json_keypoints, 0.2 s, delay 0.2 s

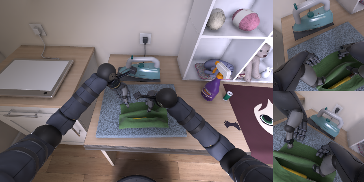R 496 -61 802, -7 16 -98, 100 0 -7, 32, tips 15 24 124, 21 69 125, 4 72 125, -13 70 122, -27 72 109. L 515 44 817, -44 -30 -85, -89 0 46, 51, tips 15 -14 124, 21 -80 125, 4 -81 125, -13 -81 122, -27 -83 109. Base. Head 0 50. Camera 127 0 1368, 64 0 -77, 0 -100 0
{"right": {"points": [504.2, -80.4, 919.9, 470.5, -61.0, 803.5, 522.0, -61.1, 800.0], "thumb": [15.3, 23.9, 124.3], "index": [21.1, 69.4, 125.5], "middle": [3.8, 71.6, 125.3], "ring": [-12.6, 69.9, 121.7], "little": [-27.3, 72.0, 109.2]}, "left": {"points": [568.5, 79.1, 918.4, 483.8, 43.6, 833.4, 547.1, 43.5, 800.3], "thumb": [14.9, -13.9, 124.3], "index": [21.1, -80.0, 125.5], "middle": [3.8, -80.7, 125.3], "ring": [-12.7, -81.4, 121.6], "little": [-27.5, -83.4, 109.4]}, "base": [0.0, 0.0, 0.000], "head": [0.000, 0.874]}

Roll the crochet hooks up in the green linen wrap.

{"right": {"points": [492.6, -73.0, 901.9, 472.5, -56.1, 782.9, 515.0, -56.1, 783.3], "thumb": [15.8, 30.5, 123.3], "index": [21.1, 65.1, 125.0], "middle": [3.9, 67.0, 124.7], "ring": [-12.6, 65.3, 121.7], "little": [-27.3, 67.0, 109.2]}, "left": {"points": [573.9, 82.4, 917.9, 488.5, 46.9, 833.9, 549.7, 46.8, 800.7], "thumb": [15.1, -15.0, 124.3], "index": [21.2, -79.6, 125.5], "middle": [3.7, -79.9, 125.3], "ring": [-12.7, -80.3, 121.6], "little": [-27.5, -82.9, 109.3]}, "base": [-0.1, 0.0, 0.000], "head": [0.000, 0.872]}
